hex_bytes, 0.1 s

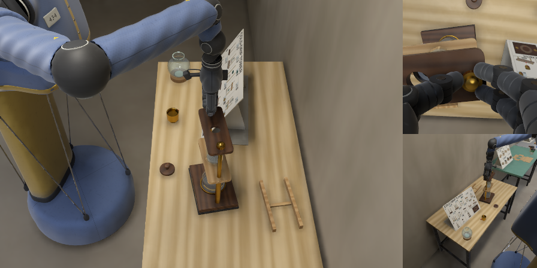R 35 1060 1039, 0 100 0, -1 0 100, 13, tips 0 -19 177, 15 14 178, -15 18 178. Base. Camera 1421, 0 75 66, 100 -1 0

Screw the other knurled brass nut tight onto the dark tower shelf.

8008008007FB7FEA24FFF800800800800800800800800800800800800
